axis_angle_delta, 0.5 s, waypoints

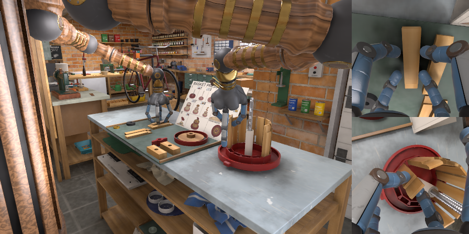R 634 -161 160, 40 20 -89, 45 -89 1, 8, tips 0 -14 178, 115 0 177, 0 14 178, -117 0 176. L 690 419 31, 0 -1 -100, 74 -67 1, 56, tips 0 38 178, 37 0 179, 0 -38 179, -38 0 179. Base. Camera -117 -721 439, 61 74 -27, 77 -64 -2

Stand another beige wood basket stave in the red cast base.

right position: 1.5 0.9 -1.6; rotation: -0.44 0.90 0.00 6.8; gripper: 0.0; thumb: 0.0 1.2 -0.7; index: 0.0 0.0 0.0; middle: 0.0 -1.6 -1.0; ring: 0.0 0.0 0.0
left position: 0.1 0.3 -0.6; gripper: 3.0; thumb: 0.0 -1.1 0.0; index: -1.1 0.0 0.0; middle: 0.0 1.1 0.0; ring: 1.1 0.0 0.0
base: 0.0 0.0 0.0
